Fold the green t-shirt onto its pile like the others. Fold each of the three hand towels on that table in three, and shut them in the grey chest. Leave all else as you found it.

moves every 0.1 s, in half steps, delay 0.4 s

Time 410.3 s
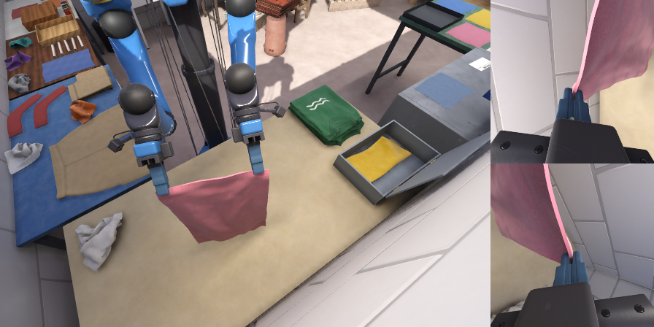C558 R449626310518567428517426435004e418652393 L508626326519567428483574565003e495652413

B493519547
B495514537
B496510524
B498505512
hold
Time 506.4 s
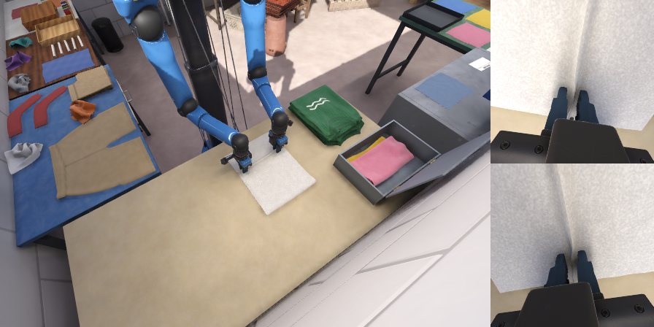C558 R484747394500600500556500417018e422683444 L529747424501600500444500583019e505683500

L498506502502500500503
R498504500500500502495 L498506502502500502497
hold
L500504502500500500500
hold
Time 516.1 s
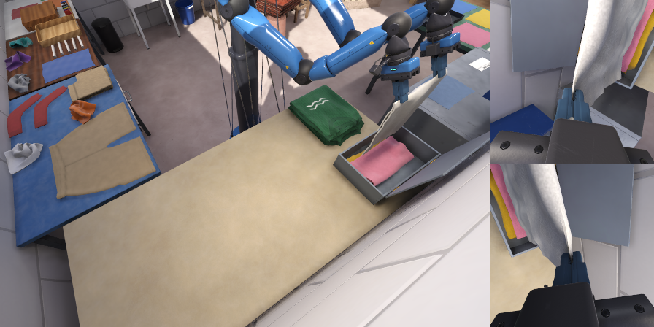C558 R627641398533581451546441433005e552646449 L671641428533581452455559567004e611647499

hold
hold
hold
hold
hold
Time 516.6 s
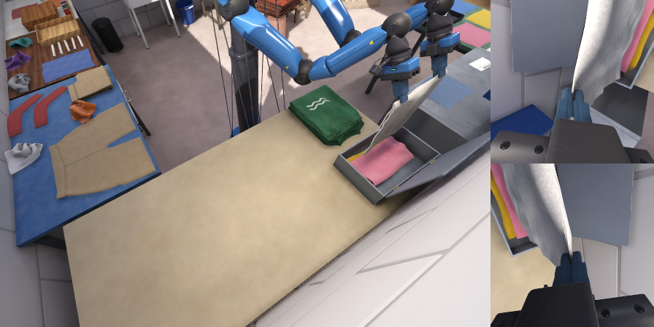C558 R626641397533581451546441433005e552646449 L670641427534581452455559567004e611647499

hold
hold
hold
hold
hold
hold
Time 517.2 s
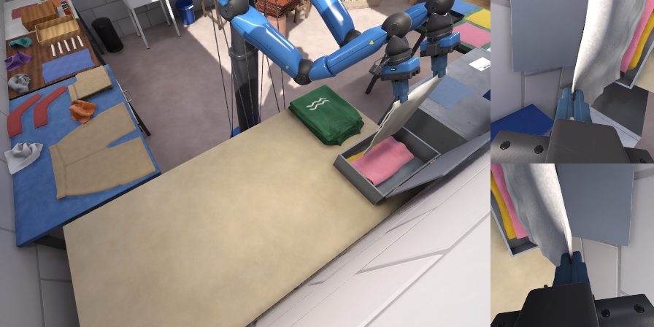C558 R626641397533581451546441433005e552646449 L670641427533581452455559567004e611647499

hold
hold
R500500500 L500500500
R500510500e500512500 L500510500e500512500
R498526502e500528500 L500526502e500528500
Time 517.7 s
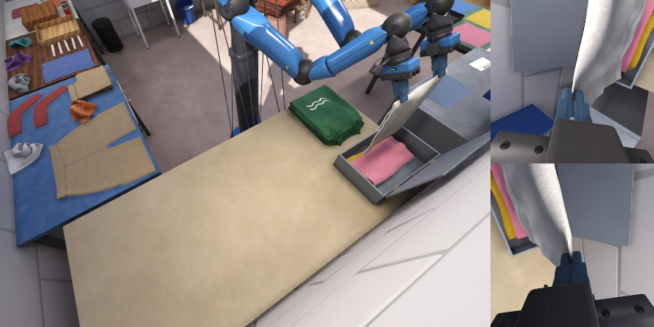C558 R627641397533581451546441433005e552646449 L671641427533581452455559567004e611647499

R498542500e498540500 L500542502e500542502
R500550500e496546502 L500550500e496546502
R500548500e498544502 L500548500e498546502
R500540500e500542500 L498542500e500542500
R500536500e502540500 L498538500e500540500
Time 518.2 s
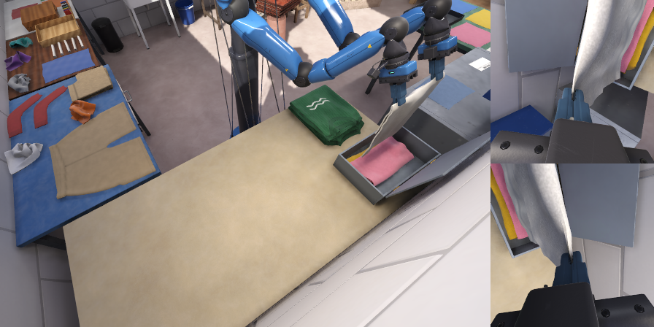C558 R626647398533581451546441433005e551651449 L671647428533581452455559567004e611653499

R500538502e500540500 L498536500e500540500
R500538502e500540500 L500536500e500538500
R500532500e502536500 L500532500e502536498
R500516500e506524498 L500518500e504524496
hold
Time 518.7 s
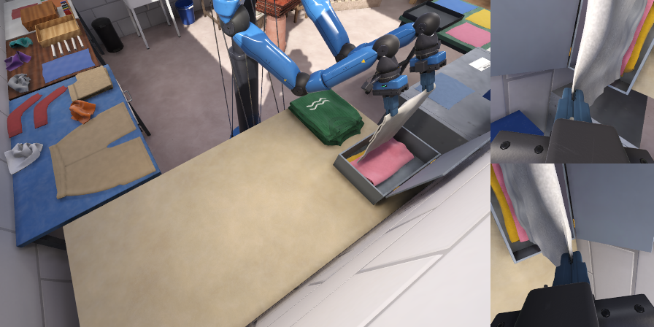C558 R627658397533581451546441433005e551661449 L671658427533581452455559567004e610662500

hold
L498498502
hold
hold
R490504507 L494504506
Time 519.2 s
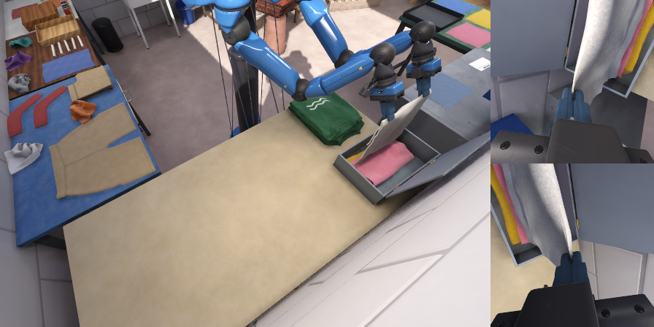C558 R627663397533581451546441433005e552668449 L671663427533581452455559567004e611670499

R483510511500502500500 L489508511500500502500
R488522507502502502500 L492522507502500504500
R500534496506500504500 L500534498504500506500
R509538485506500506500 L509538487506500506500
R514536479506500504500 L514536479
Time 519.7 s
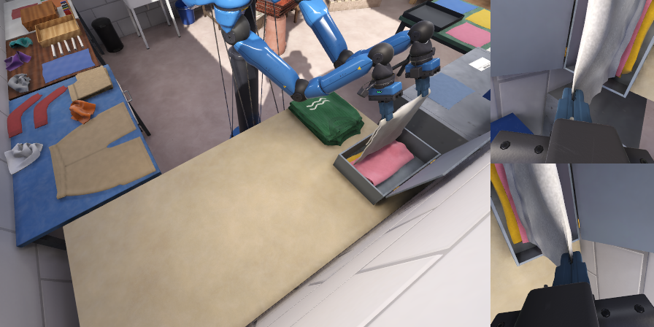C558 R625665399533581451545441433005e551670450 L670664428533581452455558567004e610671500

R518532475504500504500 L518532473504500502500
R518530471504500504500 L518530473504500504500
R518528471504500502500 L518528473504500504500
R518528473504498502500 L518528471504500502500
R518530473 L518530471500500500500
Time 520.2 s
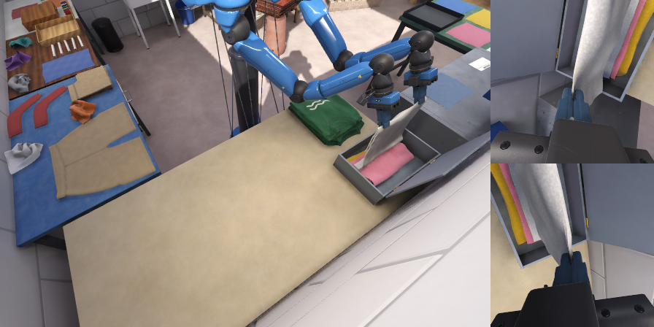C558 R627673395530585455547447430005e550670449 L672673425530584455453554570004e610671500

R518530471498500498500 L520530472
R518530473496500496500 L520530474496500498500
R518530475496500496500 L518528475496498496500
R518530473496500496500 L518528473496498496500
R518528473494500496500 L518528473496500496500
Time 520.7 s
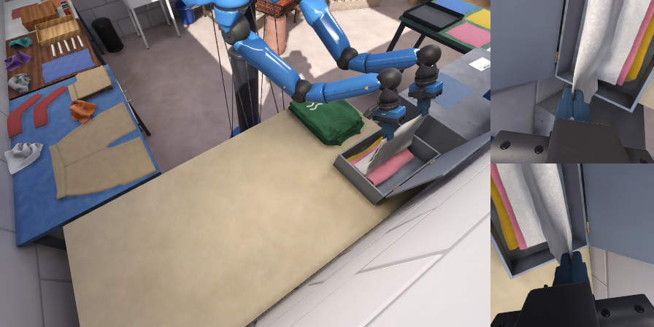C558 R633683386528586458548449429005e551666444 L677683416528586457452551572004e612665496

R518530473 L518530473494500496500
R518530473496498496500 L518532473494500496500
R516530475494498496500 L516532475494500496500
R514530477494500496500 L514530477494500496500
R513524481494500496500 L513524481494498496500
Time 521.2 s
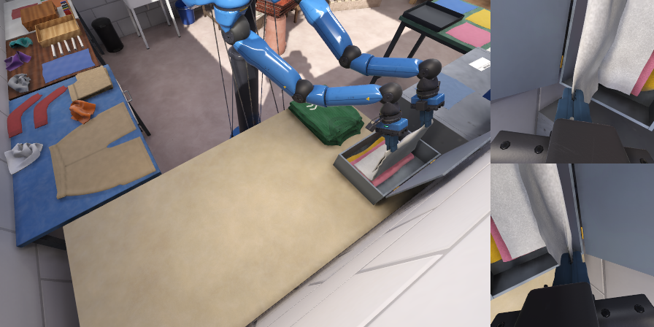C558 R638692379530584454546445430005e552663442 L683691409531583454454555569004e613661494

R509518487496500496500 L509516487496498496500
R504510496 L504508494
R500502500
hold
hold
